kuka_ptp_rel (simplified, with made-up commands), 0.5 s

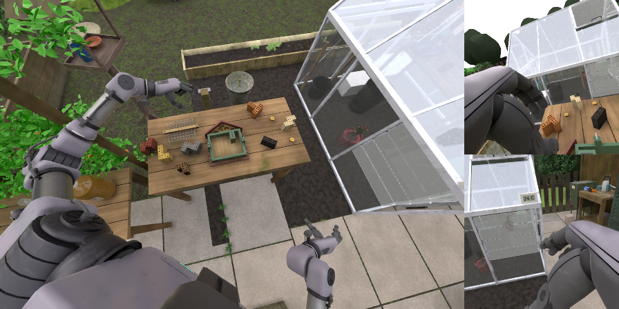R joints -33 20 128 145 59 -65, 355 -330 221, 67 5 -74, 22 -97 13, 96, tips 15 -12 123, 26 105 124, 5 106 125, -16 106 122, -40 102 103. L joints 5 63 99 107 -50 -28, 520 411 410, 18 -48 -86, -83 39 -40, 44, tips 15 -18 124, 23 -77 125, 5 -77 125, -11 -40 66, -27 -38 59. Torso joints 667. Base. Head 29 69. Camera 209 27 954, 32 17 -93, 48 -88 0

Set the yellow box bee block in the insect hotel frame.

L: PTP_REL {A1 -11.09, A2 4.06, A3 -6.31, A4 7.81, A5 0.87, A6 -20.86}
L: GRIP(44.3)
